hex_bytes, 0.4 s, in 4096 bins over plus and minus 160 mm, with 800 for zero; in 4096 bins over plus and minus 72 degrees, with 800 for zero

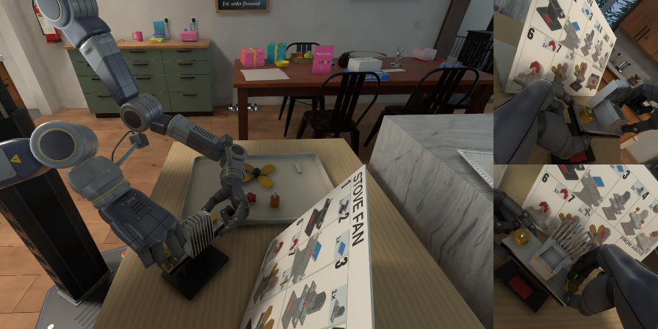R -151 384 287, 0 100 0, 91 0 -41, 18, tips 15 30 125, 24 64 126, 6 62 125, -10 40 66, -22 39 59. L -77 414 383, -60 17 -78, -79 0 61, 28, tips 16 -19 124, 16 -79 125, 7 -45 63, -10 -43 56, -22 -42 51. Base. Camera 497, 0 56 83, 100 1 0

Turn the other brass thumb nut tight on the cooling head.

80E800808800800CC3FEF82990D7957EC7727CA8007867C58018007D780C8007D57FF8017FC800800800DC5800800800800800800800800800800800800800800800800800800
